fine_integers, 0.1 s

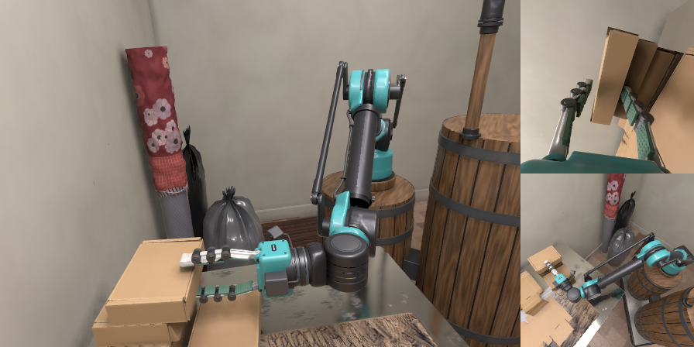R 186 909 183, 78 63 -2, -2 -2 -100, 56. Camera -180 1179 535, 57 -73 -37, -80 -59 -7
18639,90880,18320,-14777,7034,-6914,5640

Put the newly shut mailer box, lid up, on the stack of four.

17707,89130,18855,-14780,7031,-6909,5686
